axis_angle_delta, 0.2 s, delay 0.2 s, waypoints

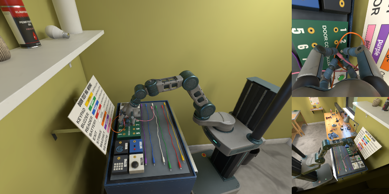R 767 -113 1037, 44 -7 -90, 52 -80 31, 29, tips 0 -24 157, 25 0 158, 0 24 157, -25 0 158. Base. Camera 771 561 1676, -19 -81 -55, -97 23 -1

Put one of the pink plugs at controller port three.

position: 0.0 0.0 0.0; rotation: 0.84 0.54 -0.01 0.1; gripper: 2.0; thumb: 0.0 0.5 0.0; index: -0.5 0.0 0.0; middle: 0.0 -0.5 0.1; ring: 0.5 0.0 0.0
base: 0.1 0.0 0.0
